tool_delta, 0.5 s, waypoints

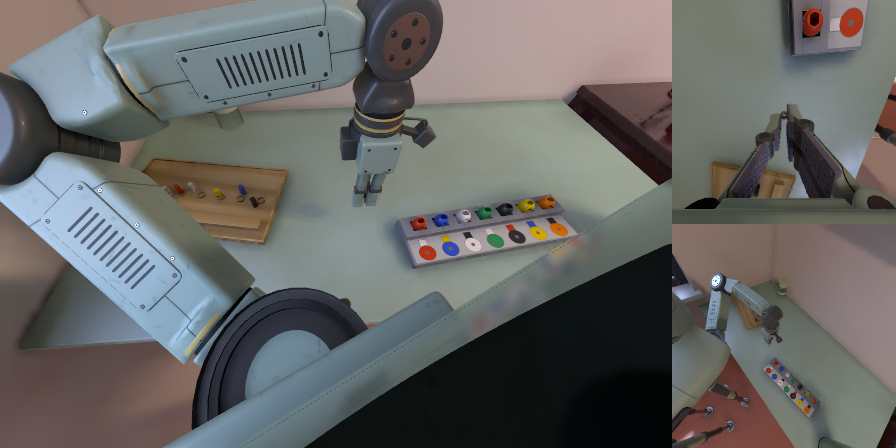R 52 325 274, -1 100 0, 10 0 -99, 6. Base. Head -27 57. Camera 428, 0 84 54, 100 0 0

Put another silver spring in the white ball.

R656519501499501493498 B500500500
